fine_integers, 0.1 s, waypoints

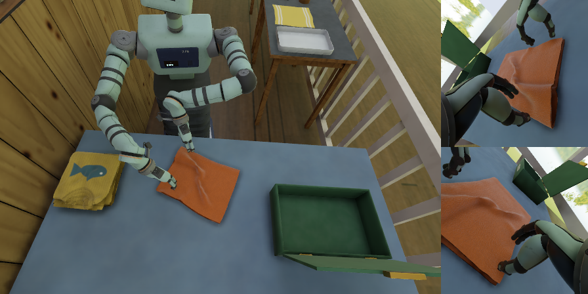R 680 -84 859, 0 0 -100, 52 85 0, 49, tips 13 9 105, 18 70 105, 4 70 105. L 519 5 873, 0 1 -100, -92 -40 0, 42, tips 13 -12 105, 18 -66 106, 3 -67 105. Base. Camera 1048 45 1697, -52 11 -85, 13 99 5
68006,-8440,85945,-8501,-30238,72,4871,1280,882,10458,1768,7033,10513,365,6992,10532,51873,507,87280,-26240,17143,69,4198,1274,-1196,10473,1753,-6621,10556,339,-6686,10528,0,0,0

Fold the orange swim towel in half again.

68179,-8664,83145,-8421,-30238,42,4842,1283,879,10376,1764,7040,10509,363,6953,10527,51744,-485,83280,-26648,16574,34,4210,1303,-1144,10472,1753,-6633,10555,335,-6736,10524,6,-72,4
